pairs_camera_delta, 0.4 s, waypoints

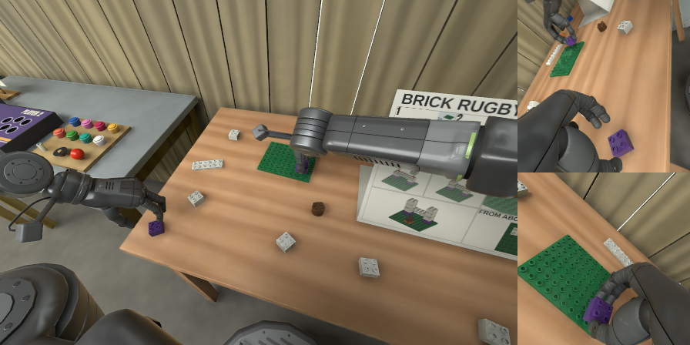R 118 -23 596, 7 65 76, 23 -75 62, 26, tips 16 28 124, 23 69 125, 6 69 125, -10 43 56, -22 42 51. L -267 110 511, 7 65 76, -94 31 -17, 49, tips 15 -15 124, 24 -79 125, 6 -79 125, -10 -40 66, -21 -39 60. Base. Camera 502, -7 -65 -76

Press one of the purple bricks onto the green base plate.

R: position x=+1 y=+0 z=+21 rotation rx=+0.8 ry=+5.2 rz=+6.2 grip=-15 thumb thumb_x=+1 thumb_y=+21 thumb_z=-7 index index_x=-1 index_y=-12 index_z=-3 middle middle_x=+0 middle_y=-10 middle_z=-3 ring ring_x=+0 ring_y=+0 ring_z=+0 little little_x=+0 little_y=+1 little_z=+1 | L: position x=+1 y=+0 z=+0 rotation rx=+0.0 ry=+0.4 rz=+0.4 thumb thumb_x=-1 thumb_y=+0 thumb_z=+0 index index_x=+1 index_y=+0 index_z=+0 middle middle_x=+0 middle_y=+0 middle_z=-1 ring ring_x=+0 ring_y=+0 ring_z=+0 little little_x=+0 little_y=+0 little_z=+0 | base forward=+0 left=-1 turn_left=+0.0
